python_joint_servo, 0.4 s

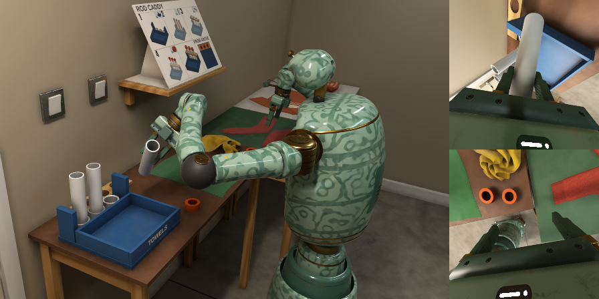R joints 41 72 -2 141 -150 151 172, 358 -338 175, 19 1 -98, 1 -100 -1, 110. L joints 101 58 -71 120 115 -146 25, 532 351 227, 47 44 -76, -85 0 -52, 41. Torso joints 244. Base. Camera -149 1322 805, 37 -83 -42, -90 -43 7
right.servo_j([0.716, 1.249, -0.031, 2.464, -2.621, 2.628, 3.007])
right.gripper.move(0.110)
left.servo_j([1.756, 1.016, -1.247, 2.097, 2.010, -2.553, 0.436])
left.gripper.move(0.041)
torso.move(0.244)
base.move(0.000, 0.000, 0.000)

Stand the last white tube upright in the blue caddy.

right.servo_j([0.726, 1.251, -0.033, 2.463, -2.617, 2.631, 3.006])
left.servo_j([1.724, 1.023, -1.239, 2.053, 1.845, -2.539, -0.134])
left.gripper.move(0.001)
torso.move(0.242)
